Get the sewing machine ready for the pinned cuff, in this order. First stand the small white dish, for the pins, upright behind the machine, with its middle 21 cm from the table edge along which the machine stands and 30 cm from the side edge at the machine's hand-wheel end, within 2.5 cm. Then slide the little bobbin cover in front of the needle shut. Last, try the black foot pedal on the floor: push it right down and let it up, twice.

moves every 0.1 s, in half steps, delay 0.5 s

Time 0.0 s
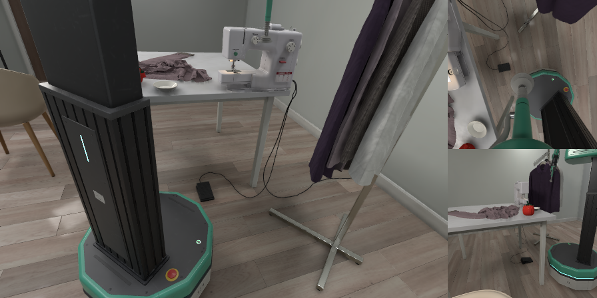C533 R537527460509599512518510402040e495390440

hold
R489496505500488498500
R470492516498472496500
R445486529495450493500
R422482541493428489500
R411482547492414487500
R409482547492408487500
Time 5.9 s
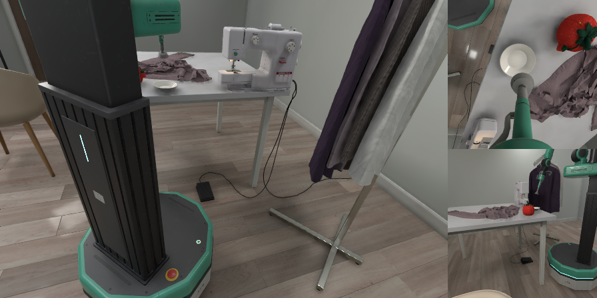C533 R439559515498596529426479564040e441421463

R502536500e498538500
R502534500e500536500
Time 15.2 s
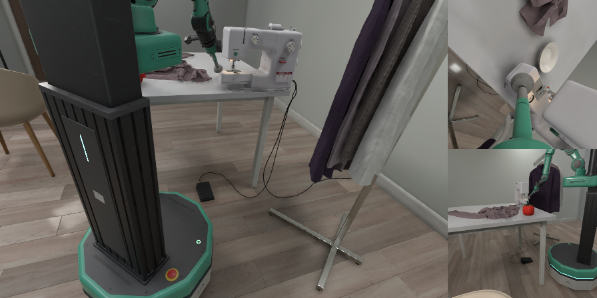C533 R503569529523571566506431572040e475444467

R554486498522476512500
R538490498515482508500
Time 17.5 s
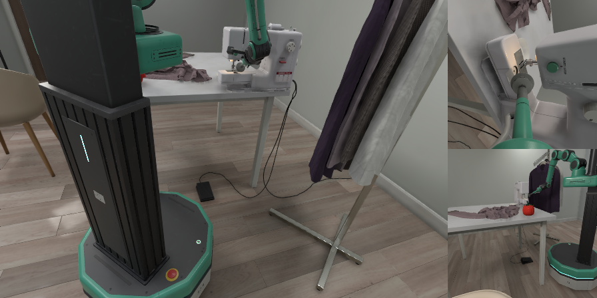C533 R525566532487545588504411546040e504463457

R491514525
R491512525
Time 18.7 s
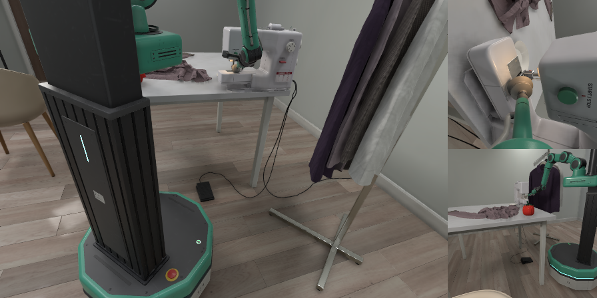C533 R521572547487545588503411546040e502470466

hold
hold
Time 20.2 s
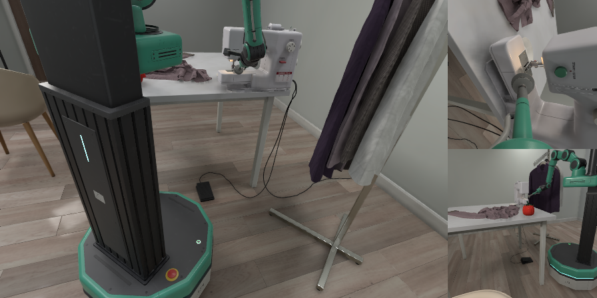C533 R524574525495550586511414550040e505464455

R503580473484532504500
R501580478484532504500
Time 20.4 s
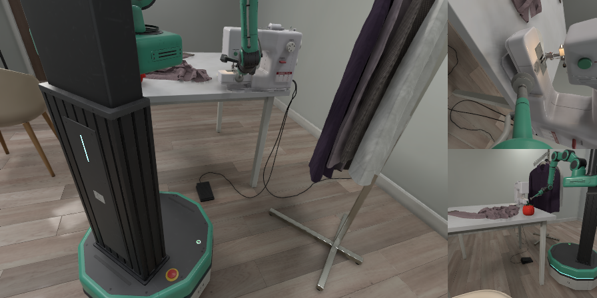C533 R525581522502554584517417553040e506468456

R499580478486532504500
R501582476486534502500
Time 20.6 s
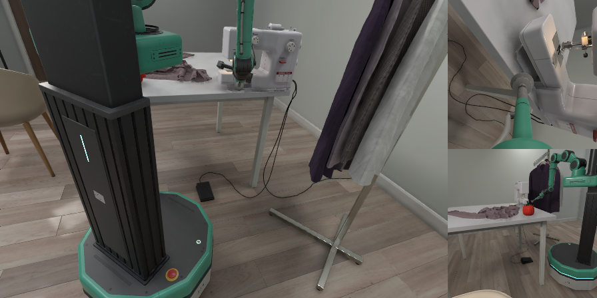C533 R525590519510558581525420555040e506473458

R501582476486534502500
R499580478486532502500
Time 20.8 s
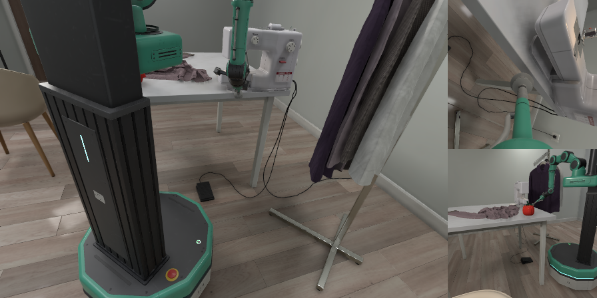C533 R526598516518563575533424556040e506478461

R499576478486532502500
R502562482488526499500
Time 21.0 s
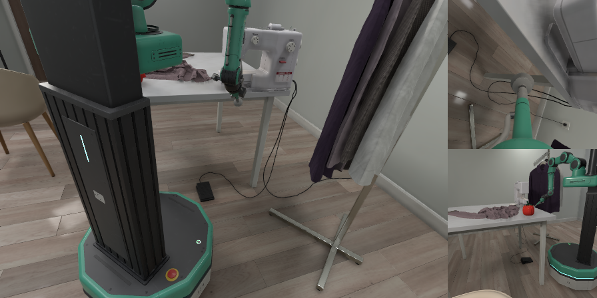C533 R526607514525567569540428556040e504483465

R503544488492518499500
R501522492496510498500
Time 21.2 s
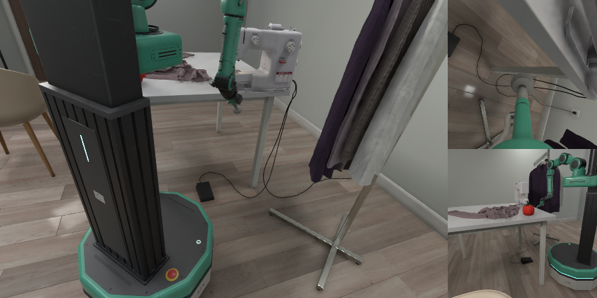C533 R526616511533571562548431554040e502490469

hold
hold
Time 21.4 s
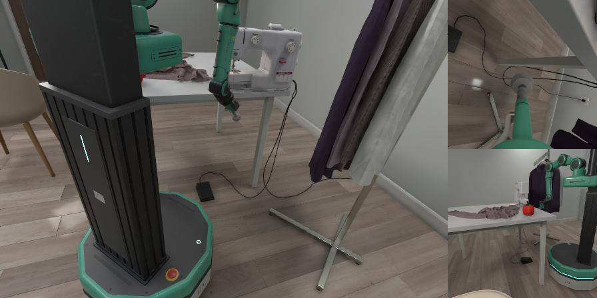C533 R526625509539574555555434551040e499496473

hold
R500500500
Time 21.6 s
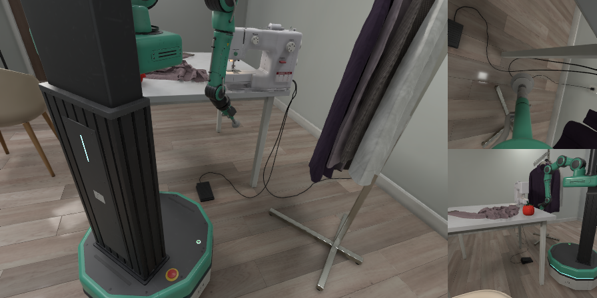C533 R526632508543576548559436549040e496501476

R500504500
R500512498e502514502
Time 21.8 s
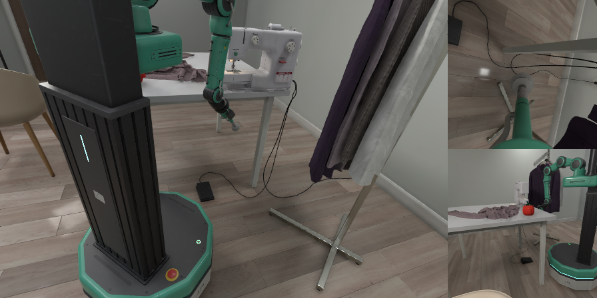C533 R526633507545577546560436548040e495502476

R500522498e504522502
R500532496e502532500
R502538500e500538500
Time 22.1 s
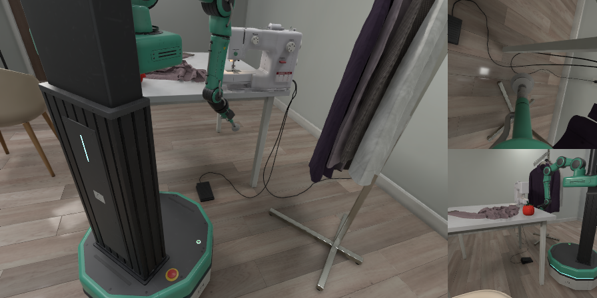C533 R526633507545577546560436548040e495502476

R500546500e500548500
R500554500e500554500
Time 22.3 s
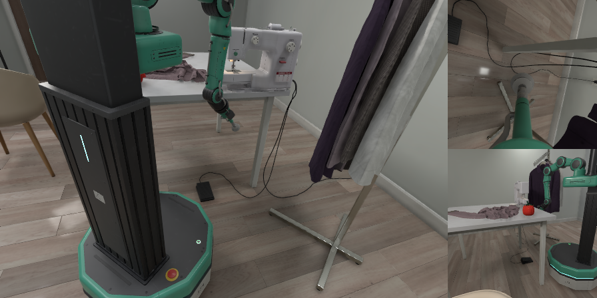C533 R526635507545577546560436548040e495503476

R500550498e500552500
R500544498e500544500
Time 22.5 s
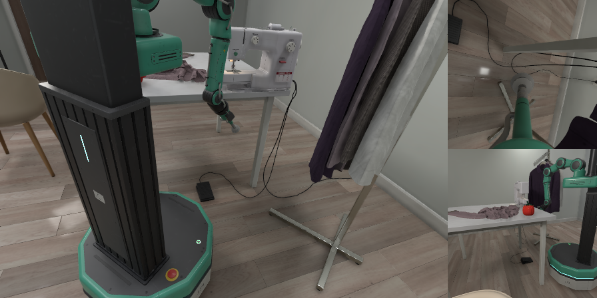C533 R526637507545577546560436548040e496507476

R500540498e500542500
R500538498e500538500
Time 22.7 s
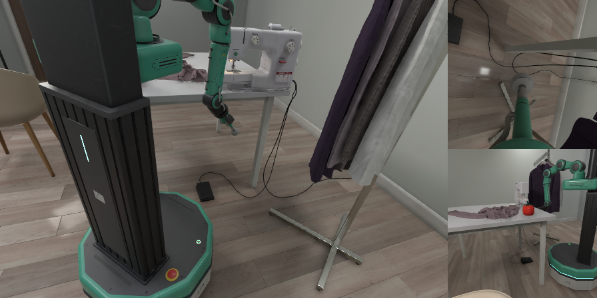C533 R526642507545577546560436548040e496512477

R500536498e500536500
R500534498e500536500
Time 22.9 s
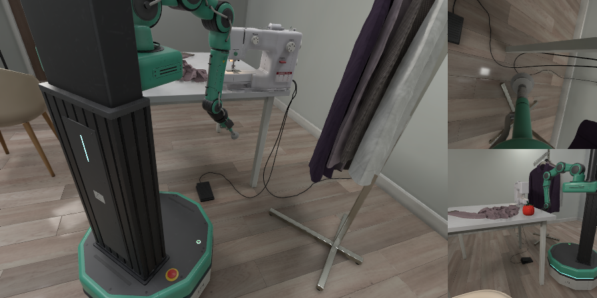C533 R526649507545577546560436548040e496518477

R500532498e500534500
R500530498e500530500
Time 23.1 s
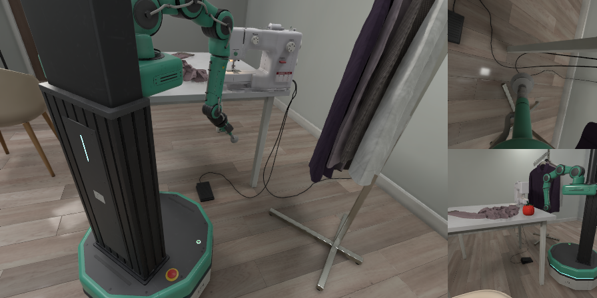C533 R526653507545577546560436548040e496522477

R500528498e500530500
R500528500e500530500
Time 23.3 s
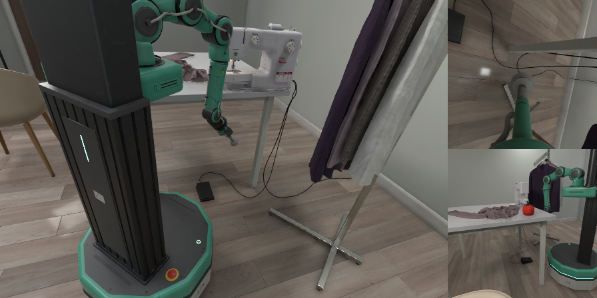C533 R526657507545577546560436548040e496526476

R500528500e500530500
R500530500e500530500
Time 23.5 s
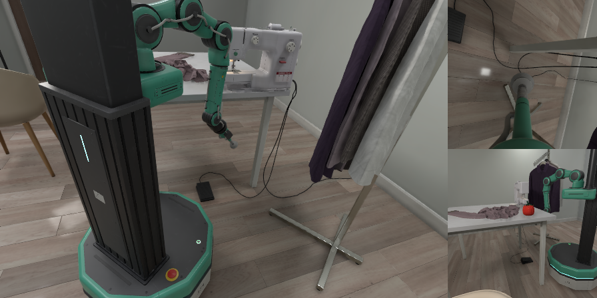C533 R526661507545577546560436548040e496530476

R500528498e502530500
R500528498e502530500
